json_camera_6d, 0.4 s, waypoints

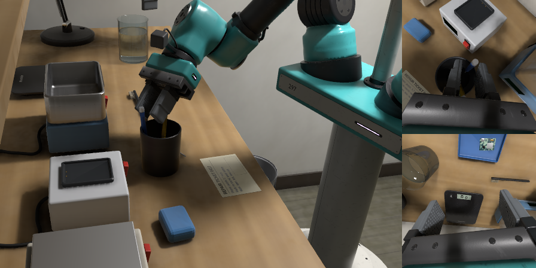R -150 -330 1140, -5 86 50, 54 45 -71, 94. L -90 -42 845, -45 86 -24, -81 -28 51, 25. Camera 1358, 5 -86 -50
{"right": {"position": [-0.150, -0.330, 1.140], "rotation": [0.838, -0.238, 0.491, 0.543, 0.445, -0.712], "gripper": 0.094}, "left": {"position": [-0.090, -0.042, 0.845], "rotation": [-0.372, -0.418, -0.829, -0.814, -0.283, 0.508], "gripper": 0.025}}

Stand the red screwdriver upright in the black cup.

{"right": {"position": [-0.150, -0.330, 1.140], "rotation": [0.838, -0.238, 0.491, 0.543, 0.445, -0.712], "gripper": 0.094}, "left": {"position": [-0.087, -0.050, 0.845], "rotation": [-0.372, -0.418, -0.829, -0.813, -0.284, 0.508], "gripper": 0.030}}
